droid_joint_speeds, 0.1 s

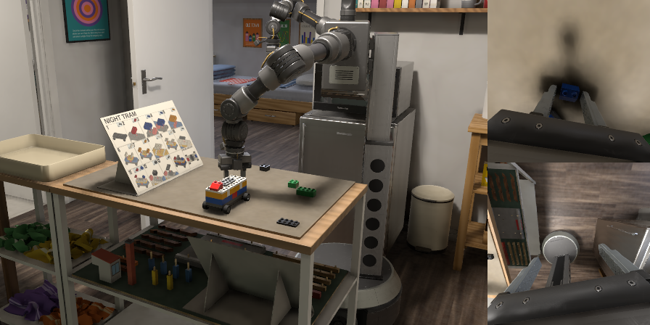R joints 118 35 -99 132 -80 22 -172, 404 -216 351, 0 0 -100, 0 -100 0, 110. L joints 82 70 -124 85 -48 0 -135, 395 593 29, 0 0 -100, -88 -48 -1, 47. Torso joints 824. Base. Camera -14 2231 637, 21 -93 -29, -97 -22 0

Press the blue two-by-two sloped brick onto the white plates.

[0.00, 0.00, 0.00, 0.00, 0.00, 0.00, 0.00, 0.00, 0.00, 0.00, 0.00, 0.00, 0.00, 0.00, 0.00, 0.81, 0.000, 0.000, 0.000, 0.00]
